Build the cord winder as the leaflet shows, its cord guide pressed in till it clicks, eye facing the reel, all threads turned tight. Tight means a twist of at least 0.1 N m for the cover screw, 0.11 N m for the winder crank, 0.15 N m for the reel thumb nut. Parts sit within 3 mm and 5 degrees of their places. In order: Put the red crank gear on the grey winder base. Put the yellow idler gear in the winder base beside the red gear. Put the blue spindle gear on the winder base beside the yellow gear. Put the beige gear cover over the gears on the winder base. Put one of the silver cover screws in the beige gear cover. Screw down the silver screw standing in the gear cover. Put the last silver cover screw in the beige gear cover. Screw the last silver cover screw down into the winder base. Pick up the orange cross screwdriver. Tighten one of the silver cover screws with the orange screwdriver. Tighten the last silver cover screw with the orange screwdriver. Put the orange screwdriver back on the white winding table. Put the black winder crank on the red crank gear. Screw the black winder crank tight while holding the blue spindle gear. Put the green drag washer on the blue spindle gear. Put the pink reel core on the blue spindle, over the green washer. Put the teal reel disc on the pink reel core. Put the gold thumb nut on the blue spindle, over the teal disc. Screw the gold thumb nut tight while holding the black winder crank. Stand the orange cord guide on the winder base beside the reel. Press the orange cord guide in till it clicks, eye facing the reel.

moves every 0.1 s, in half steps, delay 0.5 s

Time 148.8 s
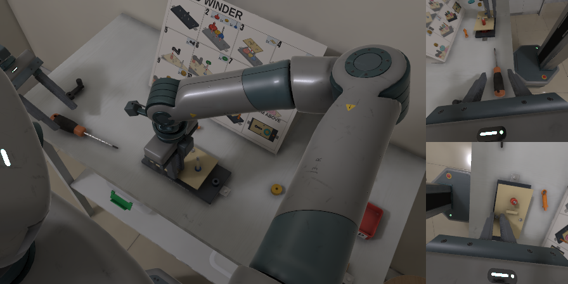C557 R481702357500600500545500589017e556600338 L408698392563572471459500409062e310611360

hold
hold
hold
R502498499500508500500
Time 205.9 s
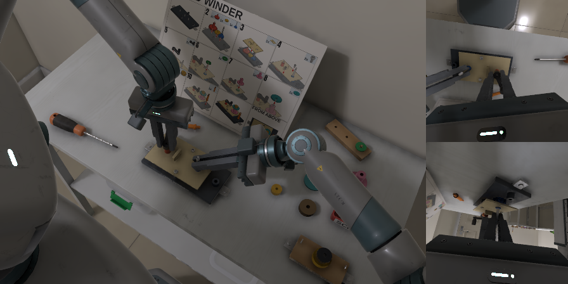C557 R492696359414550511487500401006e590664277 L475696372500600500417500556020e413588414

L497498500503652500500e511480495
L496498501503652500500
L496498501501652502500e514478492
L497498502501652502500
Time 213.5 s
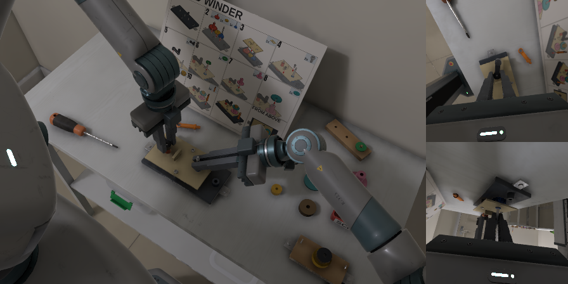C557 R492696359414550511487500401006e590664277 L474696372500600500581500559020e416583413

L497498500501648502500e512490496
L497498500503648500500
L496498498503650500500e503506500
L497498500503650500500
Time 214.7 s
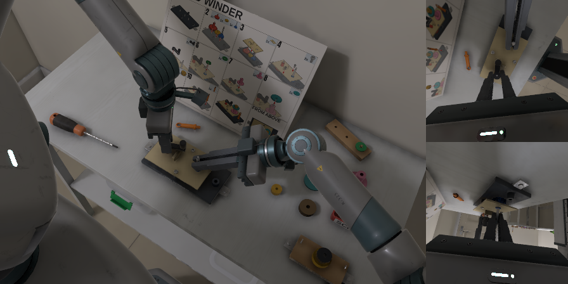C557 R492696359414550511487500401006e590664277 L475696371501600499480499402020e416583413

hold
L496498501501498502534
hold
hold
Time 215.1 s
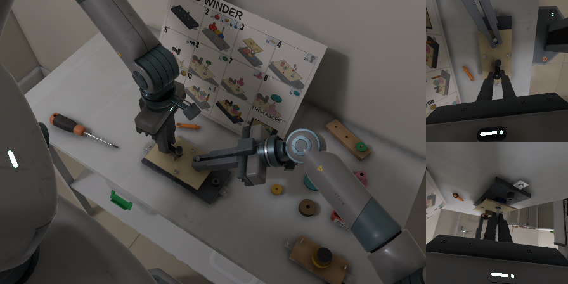C557 R492696359414550511487500401006e590664277 L475696371501600500454500411020e416582412

hold
L500492500
L499462498
L499434498500492500500
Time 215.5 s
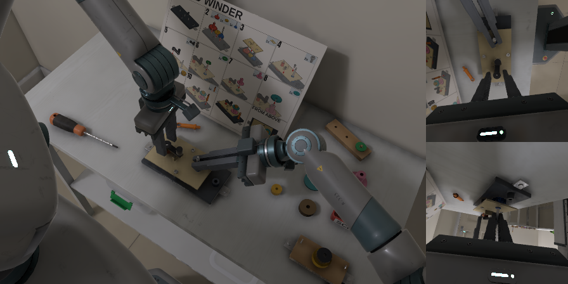C557 R492696359414550511487500401006e590664277 L474696371500600500454500411054e416582412

L499436498500456500500e482454488
L499458498500412500500e490470492
L500482497500376500500e498488497
L500494497500358500500e498500501
L499498498500352500500
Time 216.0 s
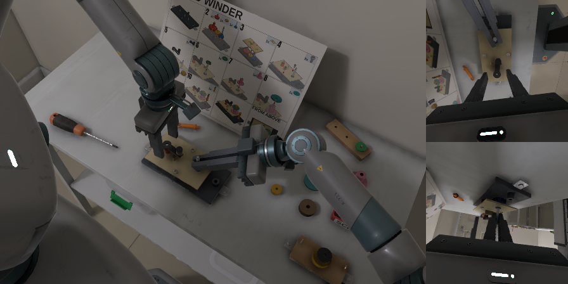C557 R492696359414550511487500401006e590664277 L474694372500600500455500411054e415579411

L499498498500348500500e497502502
L499498498500348500500
L499498498500348500500e498502501
L499498498500348500500
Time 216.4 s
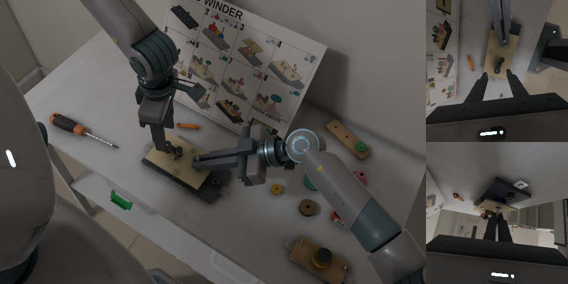C557 R492696359414550511487500401006e590664277 L474687371500600500509500400054e414575410

L499498498502348499500e501504502
L499498498502348499500
L499498498500348500500e497502502
L499500498499348498500
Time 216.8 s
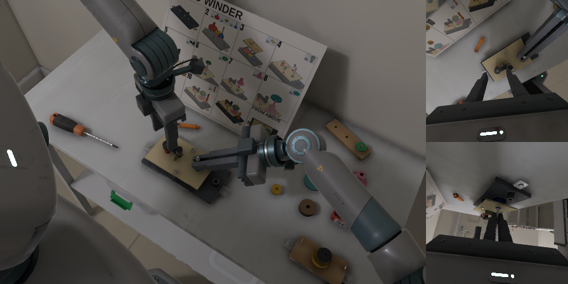C557 R492696359414550511487500401006e590664277 L474687371500600500579500438054e413575411

L499500498499348498500e498504501
L499498498500348500500
L499498498500348500500e503504500
L499498498500348500500
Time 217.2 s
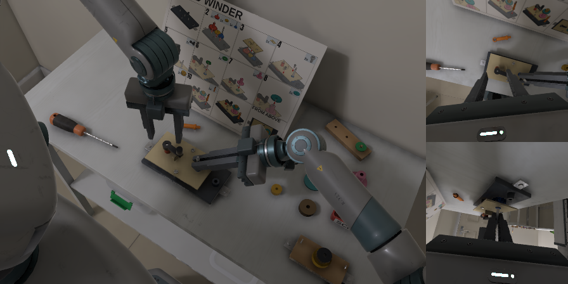C557 R492696359414550511487500401006e590664277 L474687371500600500599500516054e413576411

L499500498502348499500e498502501
L499498498502348499500
L499498498500350500500e500502500
L500498497500350500500
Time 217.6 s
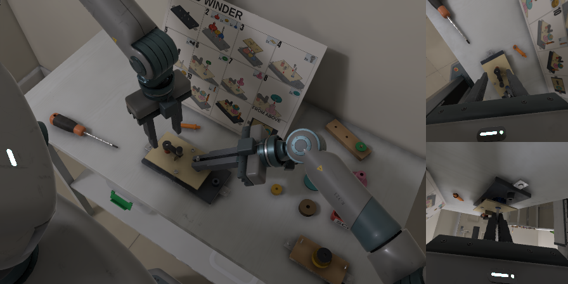C557 R492696359414550511487500401006e590664277 L474687372500600500564500577054e413576411

L499500498500348500500e500504503
L499500498500348500500
L499498498500348500500e497502502
L499498498500348500500
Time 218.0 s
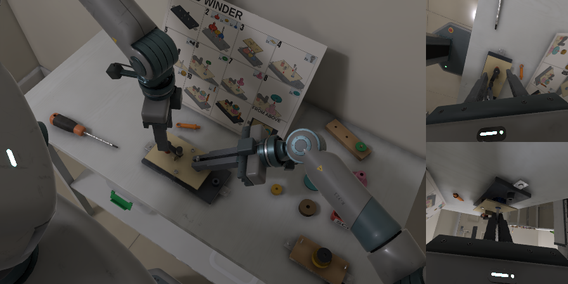C557 R492696359414550511487500401006e590664277 L474687372500600500487500599054e412577411

L499498498500348500500e500502500
L499498498500348500500
L499500498500356500500
L499500498500394500500
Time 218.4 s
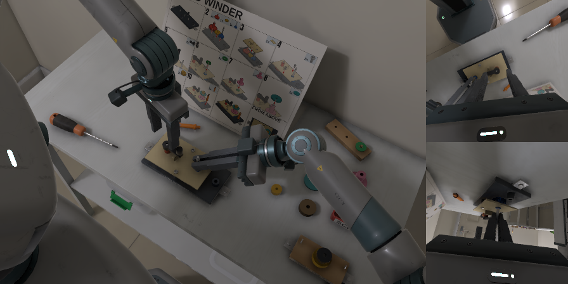C557 R492696359414550511487500401006e590664277 L474687372500600500413500550054e412578411

hold
L499498498
hold
hold
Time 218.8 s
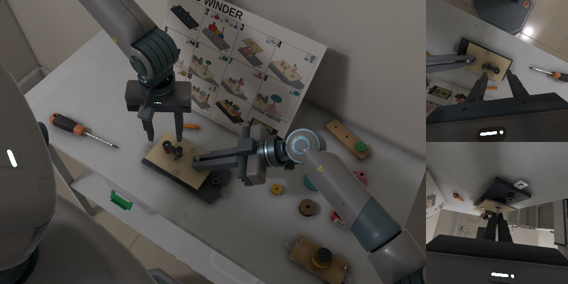C557 R492696359414550511487500401006e590664277 L474687372500600500402500480054e412578412

L499498498502498499500
Le508494497
hold
hold
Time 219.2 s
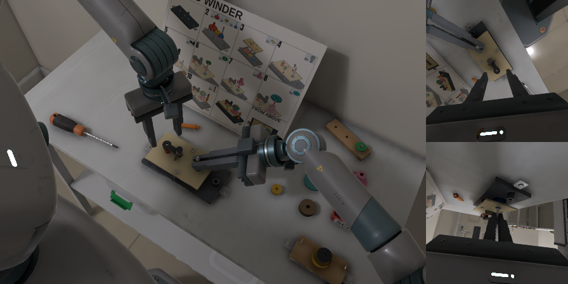C557 R492696359414550511487500401006e590664277 L474687372500600500415500447054e411579412

hold
L499526498
L499550498e509554513
L499558498e509572516
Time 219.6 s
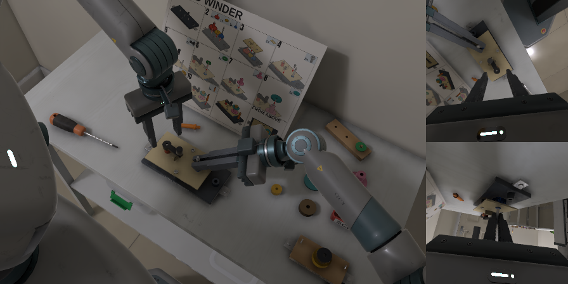C557 R492696359414550511487500401006e590664277 L474687372501600500416501446054e412578412

L499548498e499568516
L499528498500500500500e497546510
hold
hold
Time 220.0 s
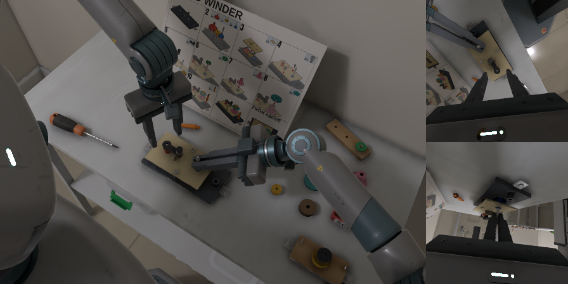C557 R492696359414550511487500401006e590664277 L474689372501600500416501446054e413580412

L499500498500500500460
L499500498500500500460
L499498498500500500460
hold
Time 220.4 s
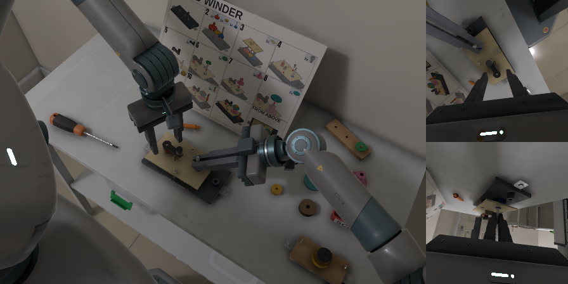C557 R492696359414550511487500401006e590664277 L474696372500600500416500446054e413589414

L499498498500508500500
L499498498500546500500
L499498498500590500500e508490497
L499498498500626500500
